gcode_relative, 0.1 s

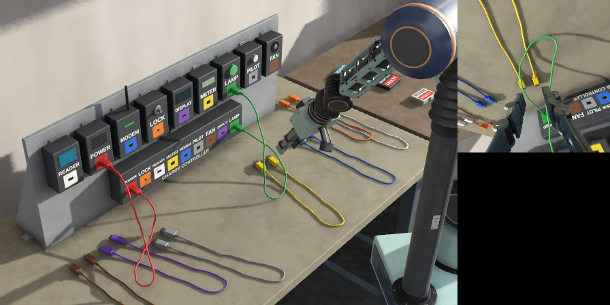R 454 285 145, 50 27 -82, -47 88 0, 32. Base. Camera -1042 616 1209, 81 -9 -58, -12 -99 0

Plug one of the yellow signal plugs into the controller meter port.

G91 G1 X6.4 Y3.2 Z-6.9
